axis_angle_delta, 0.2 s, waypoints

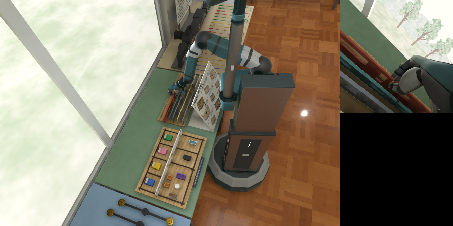R 210 533 855, 3 3 -100, 26 96 4, 16, tips 15 31 124, 21 62 125, 4 62 125. Base. Camera -874 298 2203, 55 15 -82, 9 -99 -12

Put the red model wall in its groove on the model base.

rotation: 0.20 0.80 0.56 0.1; gripper: 0.8; thumb: 0.0 0.5 0.0; index: 0.0 -0.5 0.0; middle: 0.1 -0.4 0.0
base: 0.0 0.0 0.0
